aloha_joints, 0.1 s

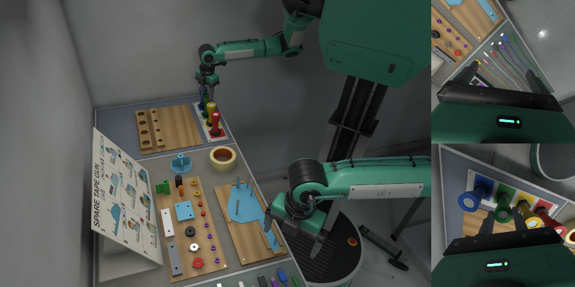R joints -44 14 56 108 42 -89 -35, 71 -632 118, -1 -1 -100, 16 99 -1, 41. L joints 72 15 -87 73 74 -83 59, 651 32 253, 0 0 -100, 0 100 0, 110. Torso joints 930. Base. Camera 1105 118 929, -62 -42 -66, -57 82 1
[1.256, 0.265, -1.527, 1.278, 1.290, -1.448, 1.025, 1.00, -0.763, 0.247, 0.975, 1.876, 0.726, -1.546, -0.603, 0.37, 0.930, 0.000, 0.000, 0.000]

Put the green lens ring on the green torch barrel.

[1.257, 0.265, -1.527, 1.279, 1.290, -1.449, 1.026, 1.00, -0.655, 0.181, 1.047, 1.874, 0.629, -1.625, -0.236, 0.32, 0.930, 0.000, 0.000, 0.000]
